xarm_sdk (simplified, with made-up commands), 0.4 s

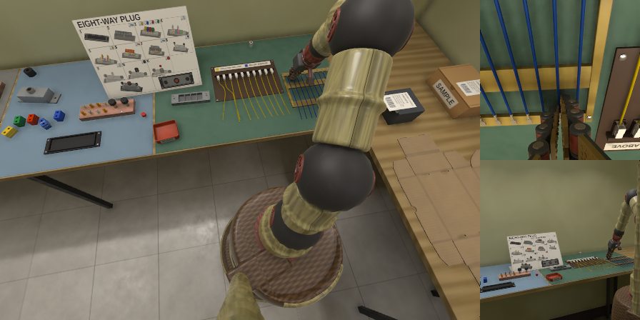R 579 -415 26, 44 -14 -88, 31 95 0, 1. Base. Camera 29 159 737, 37 -20 -91, -47 -88 0
arm.set_servo_cartesian([579.0, -414.5, 25.8, 179.7, 27.8, 161.8])
arm.set_gripper_position(8)
base.move(0.0, 0.0, 0.0)

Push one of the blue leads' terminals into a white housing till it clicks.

arm.set_servo_cartesian([578.9, -415.0, 37.9, 180.0, 27.8, 162.0])
arm.set_gripper_position(0)
base.move(-0.1, -0.2, 0.0)
